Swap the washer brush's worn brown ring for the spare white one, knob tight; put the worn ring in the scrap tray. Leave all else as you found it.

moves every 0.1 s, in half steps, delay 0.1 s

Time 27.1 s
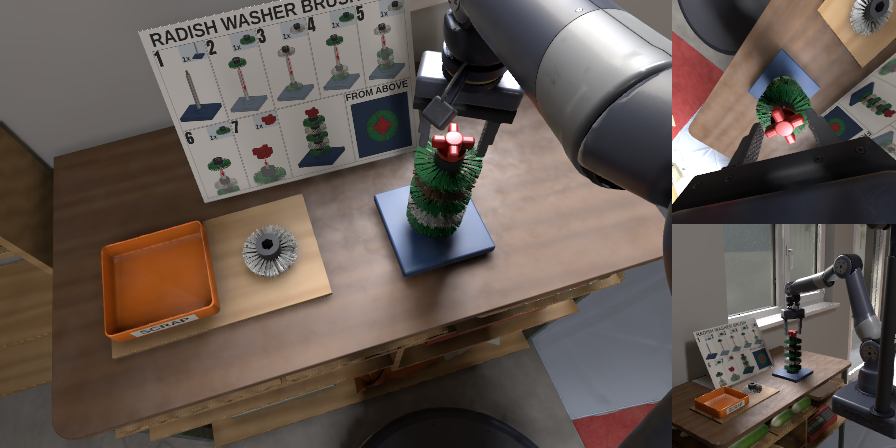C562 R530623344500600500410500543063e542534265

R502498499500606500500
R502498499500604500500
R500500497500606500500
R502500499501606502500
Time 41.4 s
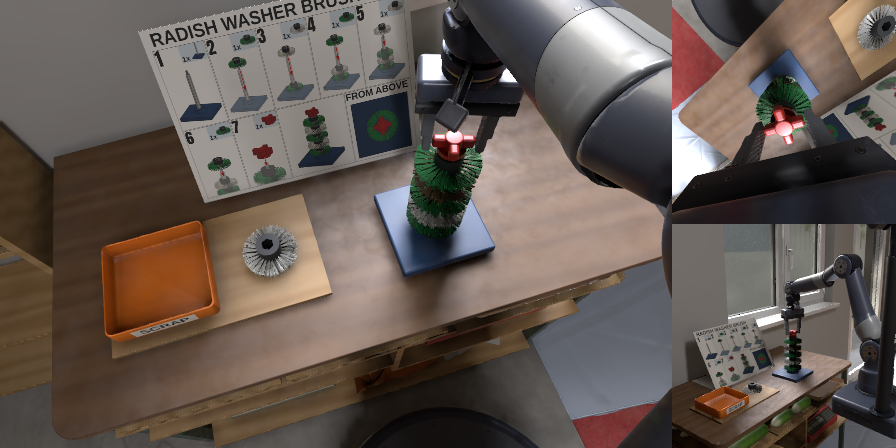C562 R530623344500600500401500510063e542534265

hold
R502500499501518502500
R502498499501558502500
R502496499500590500500
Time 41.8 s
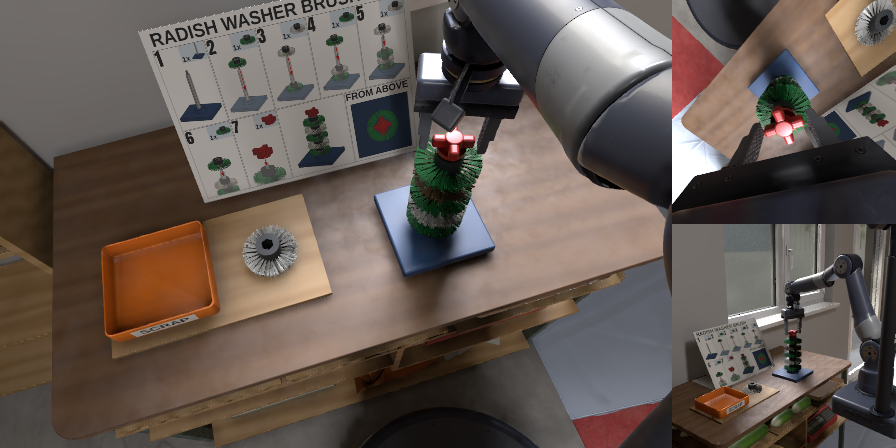C562 R530623344500600500404500529063e542534265

R502496499500602500500
R502498499500606500500
R502500499500604500500
R500500500500604500500
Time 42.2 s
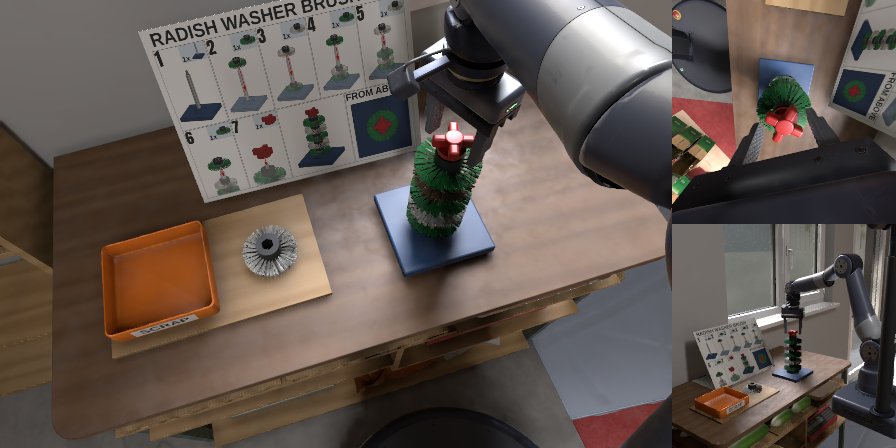C562 R530623344500600500452500588063e542534265

R500500497500606500500
R500498497500606500500
R502498499500606500500
R502500499501604502500
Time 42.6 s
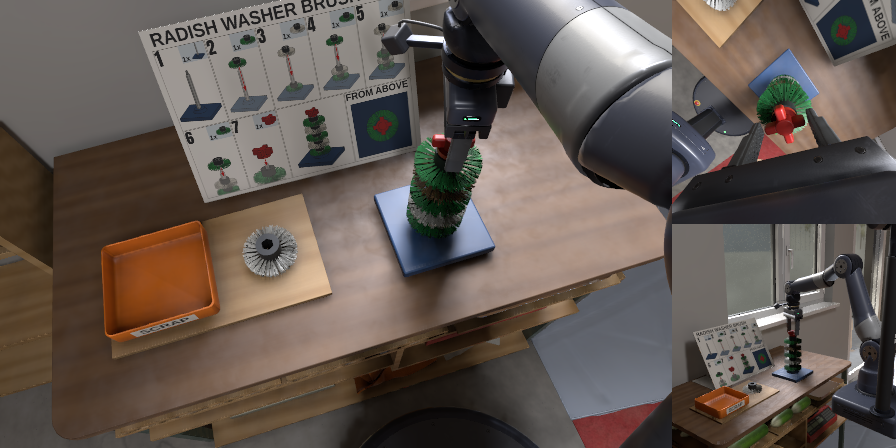C562 R530623344500600500519500598063e542534265

R502500499501606502500
R502498499500606500500
R500498500500606500500
R500500500500604500500
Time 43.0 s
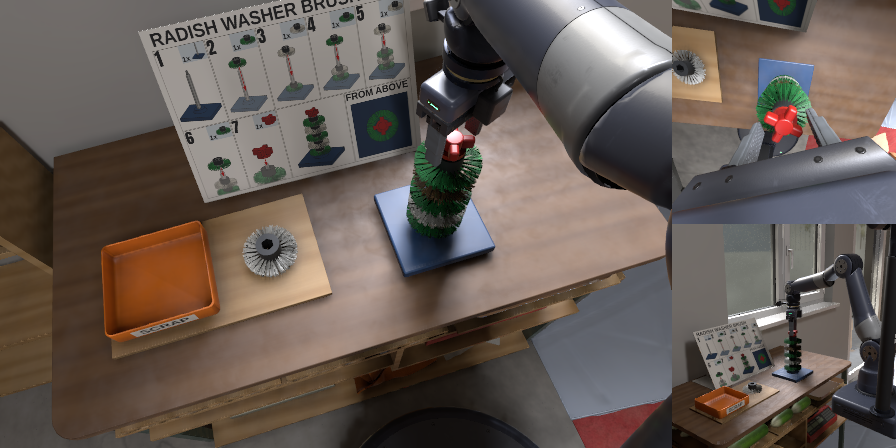C562 R530623344500600500588500548063e542534265

R500500497500604500500
R500500497500604500500
R502500499501604502500
R502500499501606502500
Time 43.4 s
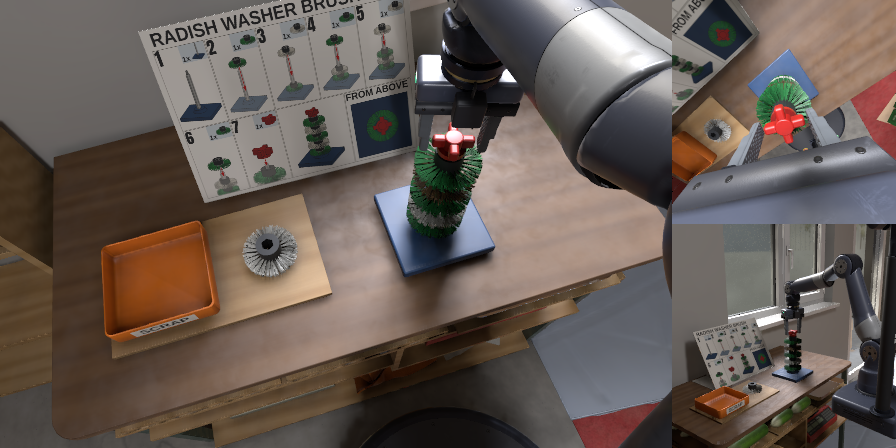C562 R530623344500600500596500472063e542534265

R502498499500606500500
R502498499500604500500
R502500499500606500500
R502500499501604502500
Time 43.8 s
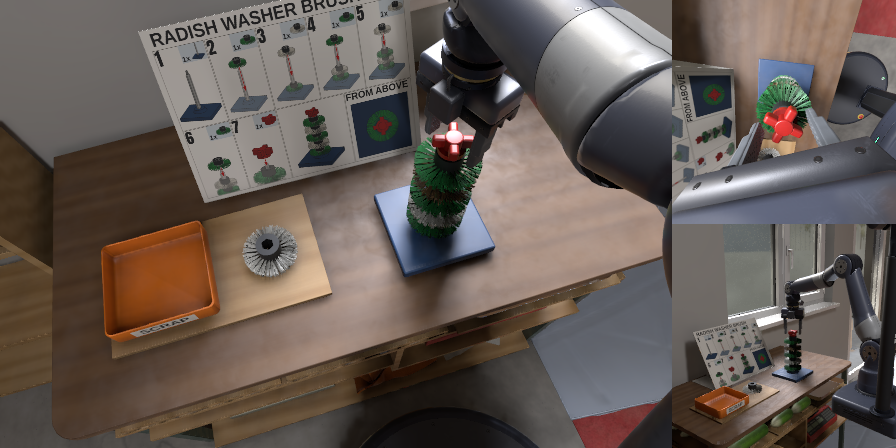C562 R530623344500600500556500417063e542534265

R502498499501604502500
R500498497500586500500
R499498498500548500500
R500500500
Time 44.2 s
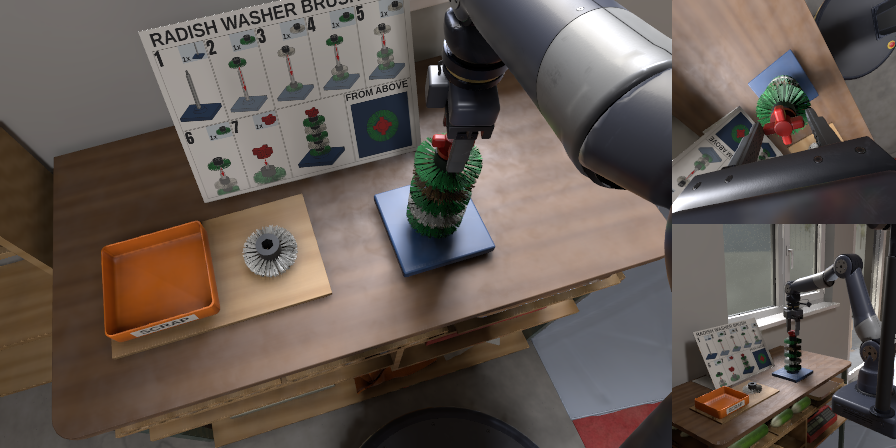C562 R530623344500600500489500401063e542534265

hold
R502500499500500500477
hold
hold
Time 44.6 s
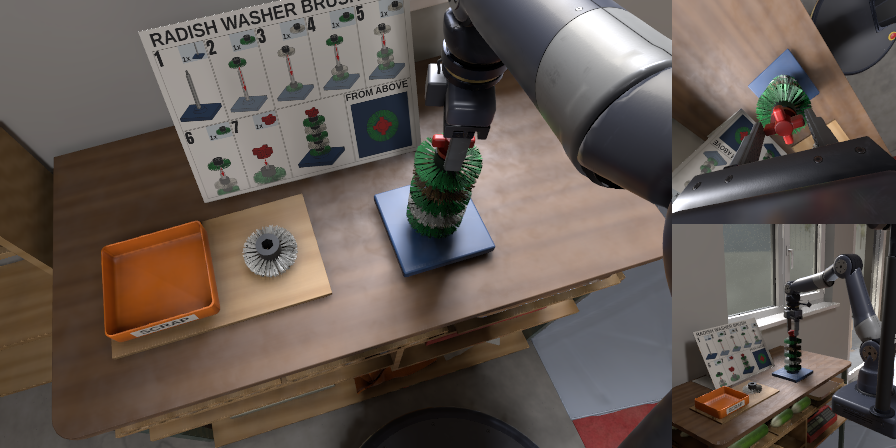C562 R530623344500600500488500401054e542534265

hold
R502498499500496500500
R502498499500464500500
R502498499500422500500
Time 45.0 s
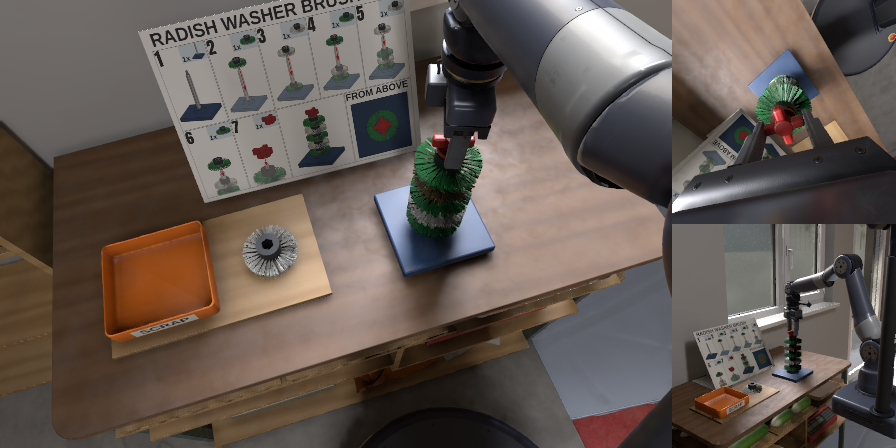C562 R530623344500600500499500400053e542534265

R502498499500400500500
R502498499500396500500
R502498499500394500500
R502496499500396500500
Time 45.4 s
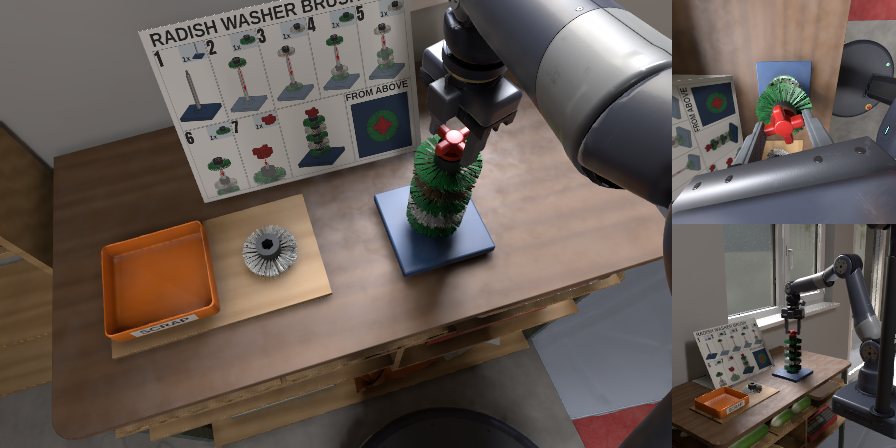C562 R530623344500600500569500427053e542534265

R502496499502396499500
R502496499502394499500
R502496499500394500500
R502496499500394500500
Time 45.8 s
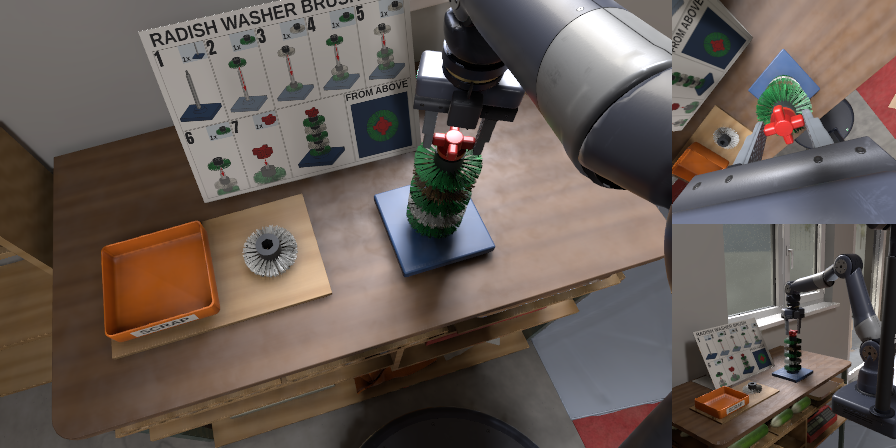C562 R530623344499600500600501497053e542534265

R502496499502396499500
R502496499502396499500
R502496499502394499500
R502496499502396499500
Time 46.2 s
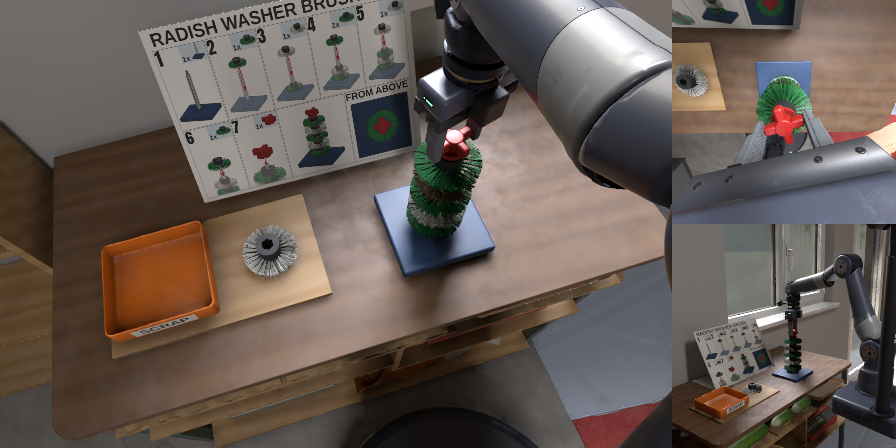C562 R530623344499600500573501569053e542534265

R502496499502396499500
R502496499502394499500
R502496499502394499500
R502496499502396499500
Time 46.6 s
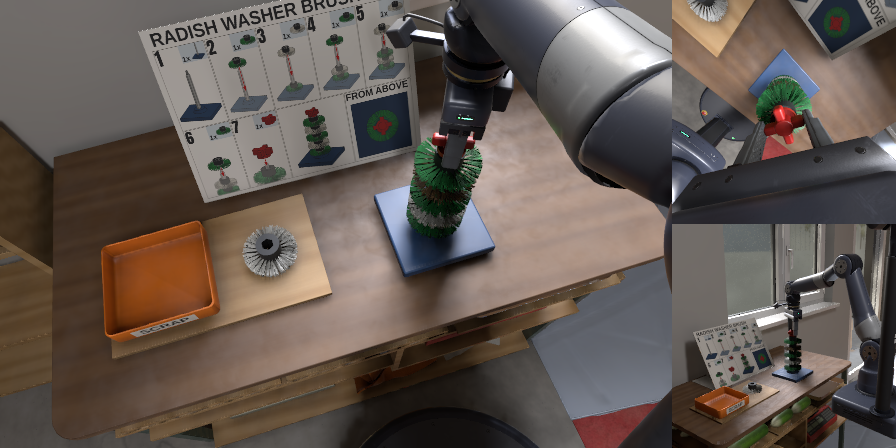C562 R530623344499600500502500600053e542534265

R502494499502396499500
R500494497502396499500
R500494497502396499500
R500494497502394499500
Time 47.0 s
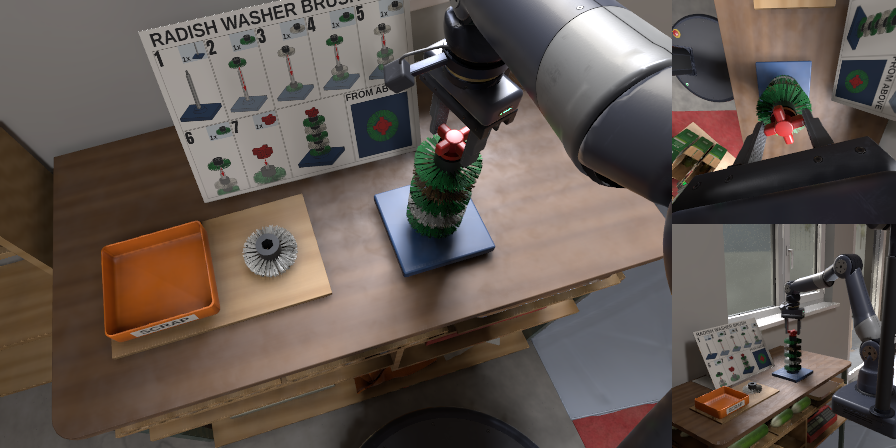C562 R530623344500600499431500572053e542534265

R500494497502396499500
R502494499502400499500
R502494499500430500500
R502494499500472500500
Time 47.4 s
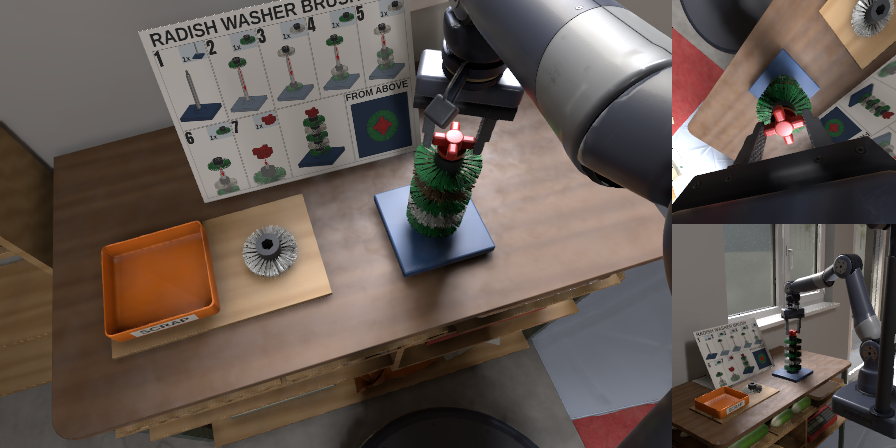C562 R530623344500600499401500514053e542534265

R500494497502494499500
hold
R500498497500500500500
hold
hold
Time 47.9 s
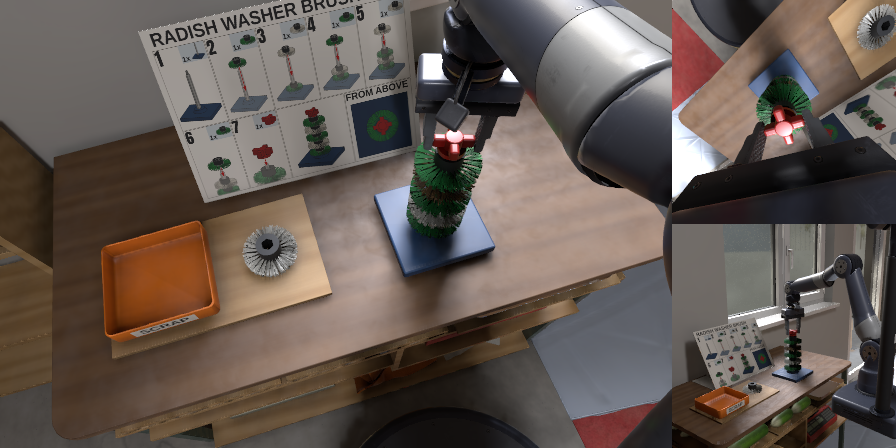C562 R530623344500600500401500511053e542534265

hold
R502498499500500500510
hold
hold
hold
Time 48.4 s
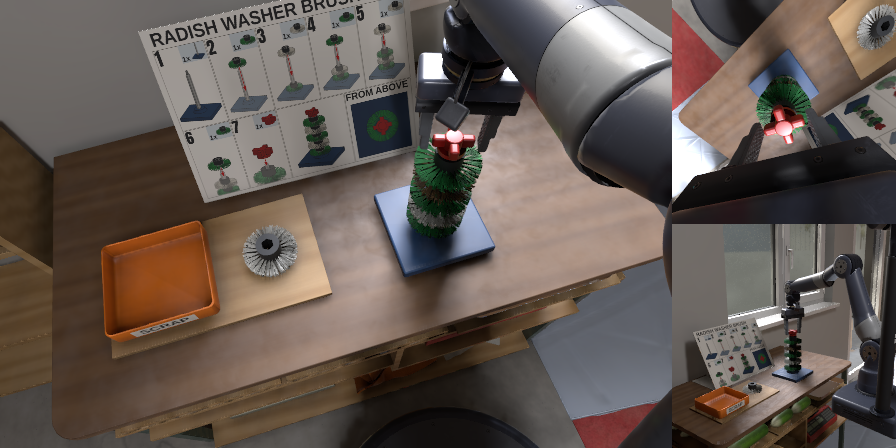C562 R530623344500600500401500511063e542534265

hold
R500498497500528500500
R500496497500570500500
R502496499503596500500
R502498499503602500500
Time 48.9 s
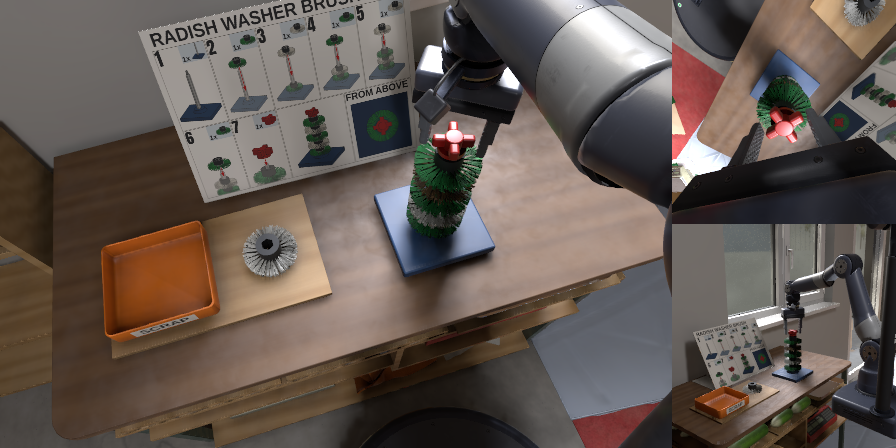C562 R530622344500600500414500552063e542534265

R502498499500604500500
R500498500498604501500
R502500499500606500500
R500500497500604500500
